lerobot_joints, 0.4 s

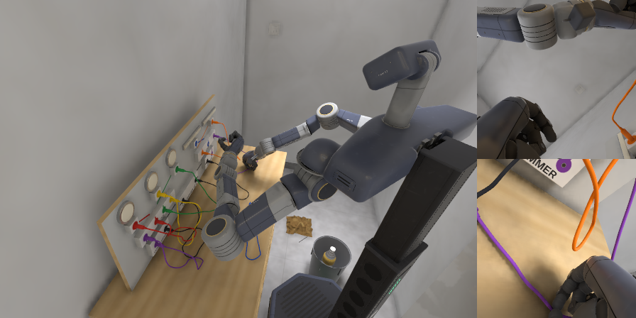R joints -5 79 -122 49 58 -43 69, 627 29 4, 3 -14 -99, 98 21 0, 0, tips 18 38 107, 19 52 108, 6 43 71, -10 40 63, -21 39 57. L joints 78 68 -104 102 30 21 -61, 576 207 296, 98 -5 19, 5 100 0, 11, tips 17 -28 106, 17 -65 108, 6 -43 75, -10 -40 66, -21 -39 59. Torso joints 638. Base. Camera -244 697 878, 67 -45 -59, -55 -84 2
{"right_j1.pos": -5.4, "right_j2.pos": 79.2, "right_j3.pos": -122.3, "right_j4.pos": 49.3, "right_j5.pos": 58.1, "right_j6.pos": -43.3, "right_j7.pos": 69.2, "right_grip.pos": 0, "right_thumb_x.pos": 17.7, "right_thumb_y.pos": 38.5, "right_thumb_z.pos": 107.2, "right_index_x.pos": 19.1, "right_index_y.pos": 51.7, "right_index_z.pos": 107.9, "right_middle_x.pos": 6.5, "right_middle_y.pos": 43.4, "right_middle_z.pos": 71.0, "right_ring_x.pos": -9.7, "right_ring_y.pos": 39.8, "right_ring_z.pos": 63.0, "right_little_x.pos": -20.9, "right_little_y.pos": 39.4, "right_little_z.pos": 56.6, "left_j1.pos": 77.9, "left_j2.pos": 67.8, "left_j3.pos": -104.2, "left_j4.pos": 101.7, "left_j5.pos": 29.7, "left_j6.pos": 21.1, "left_j7.pos": -61.4, "left_grip.pos": 11, "left_thumb_x.pos": 17.5, "left_thumb_y.pos": -28.4, "left_thumb_z.pos": 106.5, "left_index_x.pos": 17.4, "left_index_y.pos": -65.4, "left_index_z.pos": 108.0, "left_middle_x.pos": 6.2, "left_middle_y.pos": -43.2, "left_middle_z.pos": 74.5, "left_ring_x.pos": -10.0, "left_ring_y.pos": -40.5, "left_ring_z.pos": 65.6, "left_little_x.pos": -21.3, "left_little_y.pos": -38.7, "left_little_z.pos": 59.2, "t1.pos": 638.0, "forward.pos": 0.0, "left.pos": 0.0, "turn_left.pos": 0.0}

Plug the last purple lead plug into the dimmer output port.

{"right_j1.pos": 11.0, "right_j2.pos": 83.4, "right_j3.pos": -123.2, "right_j4.pos": 63.0, "right_j5.pos": 57.3, "right_j6.pos": -33.3, "right_j7.pos": 55.7, "right_grip.pos": 0, "right_thumb_x.pos": 17.7, "right_thumb_y.pos": 43.5, "right_thumb_z.pos": 104.2, "right_index_x.pos": 20.1, "right_index_y.pos": 47.7, "right_index_z.pos": 105.9, "right_middle_x.pos": 6.5, "right_middle_y.pos": 43.5, "right_middle_z.pos": 66.0, "right_ring_x.pos": -9.7, "right_ring_y.pos": 39.8, "right_ring_z.pos": 59.0, "right_little_x.pos": -20.7, "right_little_y.pos": 39.7, "right_little_z.pos": 53.8, "left_j1.pos": 78.0, "left_j2.pos": 67.9, "left_j3.pos": -104.2, "left_j4.pos": 101.8, "left_j5.pos": 29.8, "left_j6.pos": 21.1, "left_j7.pos": -61.3, "left_grip.pos": 12, "left_thumb_x.pos": 17.5, "left_thumb_y.pos": -28.7, "left_thumb_z.pos": 106.9, "left_index_x.pos": 18.0, "left_index_y.pos": -65.4, "left_index_z.pos": 108.1, "left_middle_x.pos": 6.4, "left_middle_y.pos": -42.9, "left_middle_z.pos": 74.0, "left_ring_x.pos": -10.2, "left_ring_y.pos": -40.6, "left_ring_z.pos": 64.9, "left_little_x.pos": -21.0, "left_little_y.pos": -38.7, "left_little_z.pos": 59.3, "t1.pos": 637.6, "forward.pos": 0.1, "left.pos": 0.1, "turn_left.pos": 0.0}
